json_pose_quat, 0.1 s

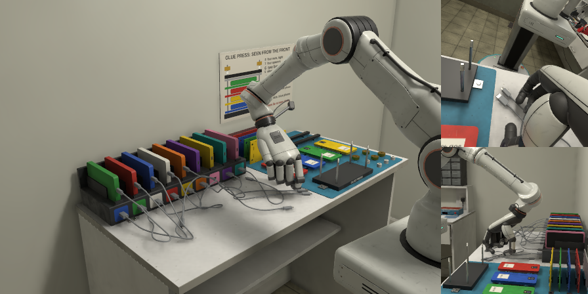R 595 -70 21, 4 -17 -98, -97 22 -8, 27, tips 24 33 155, 23 100 156, 9 61 106, -14 57 93, -30 55 85. Base. Camera -288 748 572, 79 -51 -34, -55 -84 -2
{"arm": {"position": [0.595, -0.070, 0.021], "rotation": [0.037, 0.620, -0.780, 0.081], "gripper": 0.027, "thumb": [0.024, 0.033, 0.155], "index": [0.023, 0.100, 0.156], "middle": [0.009, 0.061, 0.106], "ring": [-0.014, 0.057, 0.093], "little": [-0.030, 0.055, 0.085]}, "base": [0.000, 0.000, 0.000]}

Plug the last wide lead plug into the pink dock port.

{"arm": {"position": [0.594, -0.072, 0.009], "rotation": [0.035, 0.620, -0.780, 0.080], "thumb": [0.023, 0.032, 0.155], "middle": [0.009, 0.061, 0.105], "little": [-0.030, 0.055, 0.084]}}
